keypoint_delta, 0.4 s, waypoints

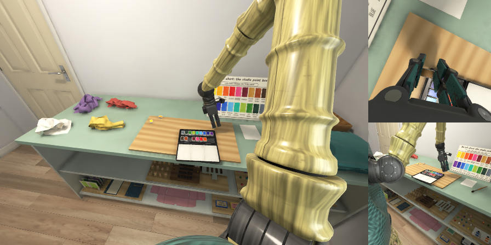R 192 492 674, 34 94 1, 0 1 -100, 29. Base. Head -40 36. Camera 571, 0 59 81, 100 0 0

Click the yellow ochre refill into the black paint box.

R406500448500502484497501505 B500500500
